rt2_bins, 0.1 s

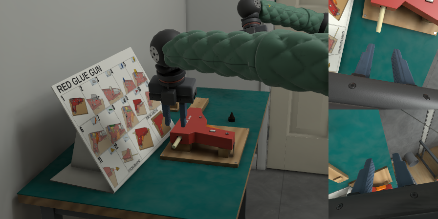R 509 -326 155, -15 53 -83, -96 13 26, 32. L 729 247 145, -3 -23 -97, -99 14 -1, 30. Base. Camera 574 1326 594, 16 -92 -36, -99 -16 -3

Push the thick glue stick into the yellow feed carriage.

0 128 128 128 128 128 128 180 126 132 134 128 128 128 184 128 128 128
